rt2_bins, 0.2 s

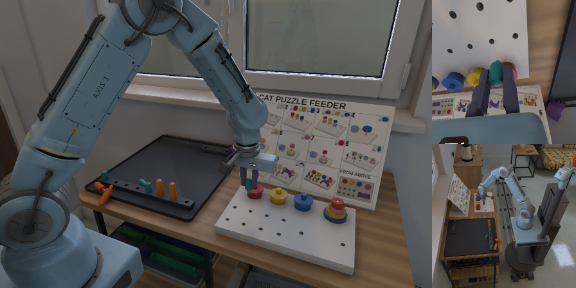R 443 -267 110, 0 0 -100, 0 100 0, 19. Base. Camera -156 -474 532, 81 39 -44, 42 -91 -3

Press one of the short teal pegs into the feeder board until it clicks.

0 119 121 112 128 128 128 254 128 128 128
